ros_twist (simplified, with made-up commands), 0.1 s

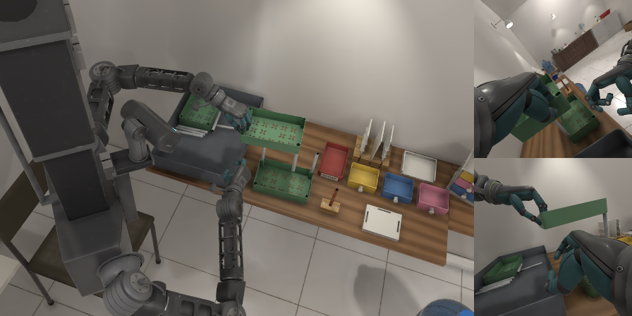R 508 167 139, 1 83 -55, 89 25 39, 15, tips 17 26 108, 17 68 108, 6 44 73, -10 40 66. L 572 238 244, 26 -28 -92, -64 66 -38, 0, tips 14 -42 123, 20 -54 125, 3 -52 125, -13 -51 121. Base. Camera 61 -747 1500, 28 55 -79, 92 -38 6

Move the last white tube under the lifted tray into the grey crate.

right_twist: {linear: {x: 0.090, y: -0.048, z: -0.010}, angular: {x: 0.42, y: 0.32, z: -0.41}}
right_gripper: {position: 0.015}
right_thumb: {thumb_x: 0.000, thumb_y: 0.000, thumb_z: 0.000}
right_index: {index_x: 0.000, index_y: 0.000, index_z: 0.000}
right_middle: {middle_x: 0.000, middle_y: 0.000, middle_z: 0.000}
right_ring: {ring_x: 0.000, ring_y: 0.000, ring_z: 0.000}
left_twist: {linear: {x: -0.074, y: 0.167, z: -0.027}, angular: {x: -0.04, y: 0.07, z: -0.07}}
left_gripper: {position: 0.000}
left_thumb: {thumb_x: 0.000, thumb_y: 0.000, thumb_z: 0.000}
left_index: {index_x: 0.000, index_y: 0.000, index_z: 0.000}
left_middle: {middle_x: 0.000, middle_y: 0.000, middle_z: 0.000}
left_ring: {ring_x: 0.000, ring_y: 0.000, ring_z: 0.000}
cmd_vel: {linear: {x: 0.000, y: 0.000}, angular: {z: 0.00}}
